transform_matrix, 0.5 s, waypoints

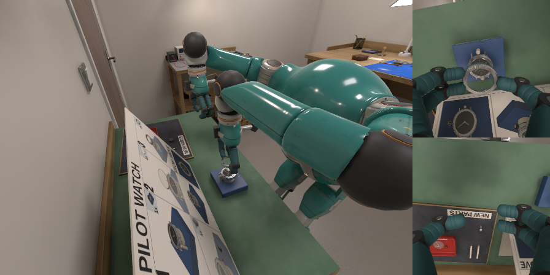R 437 -154 143, 0 2 -100, -10 99 2, 40, tips 0 -29 129, 12 28 131, -12 28 130. L 430 68 87, 0 1 -100, 20 98 1, 39, tips 0 28 129, 12 -28 130, -12 -28 131. Base. Camera 622 446 479, -26 -78 -57, -93 35 -5
right matrix: -0.995 -0.099 -0.002 0.437 -0.099 0.995 0.021 -0.154 0.000 0.021 -1.000 0.143; gripper: 0.040; thumb: 0.000 -0.029 0.129; index: 0.012 0.028 0.131; middle: -0.012 0.028 0.130
left matrix: -0.980 0.200 -0.002 0.430 0.200 0.980 0.006 0.068 0.003 0.005 -1.000 0.087; gripper: 0.039; thumb: 0.000 0.028 0.129; index: 0.012 -0.028 0.130; middle: -0.012 -0.028 0.131
base: 0.000 0.000 0.000

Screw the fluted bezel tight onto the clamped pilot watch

right matrix: -0.995 -0.099 0.002 0.437 -0.099 0.995 0.005 -0.154 -0.002 0.005 -1.000 0.143; thumb: 0.000 -0.030 0.129; index: 0.012 0.027 0.131
left matrix: -0.979 0.203 0.001 0.430 0.203 0.979 0.002 0.068 0.000 0.002 -1.000 0.073; gripper: 0.024; thumb: 0.000 0.020 0.126; index: 0.012 -0.022 0.129; middle: -0.012 -0.022 0.129
base: 0.000 -0.001 0.001
